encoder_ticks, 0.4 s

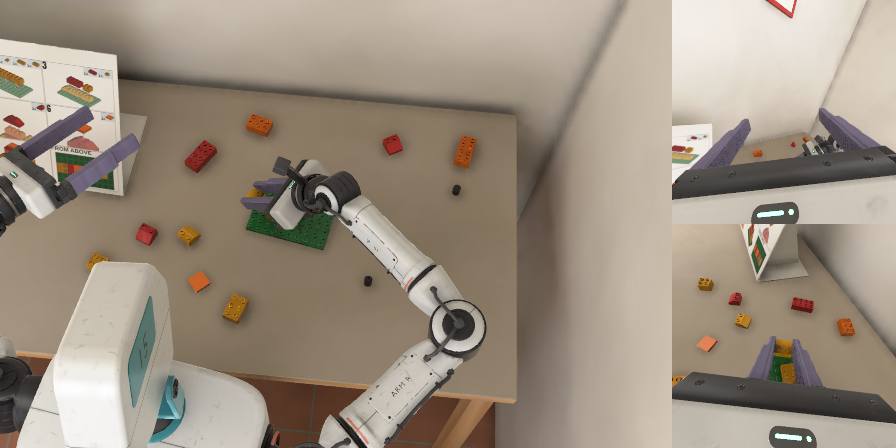R joints 98 36 -94 92 -67 49 -22, 549 2 85, 21 67 -72, 95 -30 -1, 30. L joints 70 51 -5 135 -108 83 60, 438 183 410, 86 -51 -7, -44 -80 41, 128. Torso joints 203. Base. Camera -165 -304 1520, 43 9 -90, 24 -97 2
3168,2456,976,3092,1282,2602,1794,30,2846,2624,1991,3581,817,2990,2726,128,203,0,0,2048

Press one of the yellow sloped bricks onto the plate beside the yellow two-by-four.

3062,2395,1046,2913,1389,2726,1464,0,2846,2624,1992,3582,816,2989,2726,128,203,0,0,2048
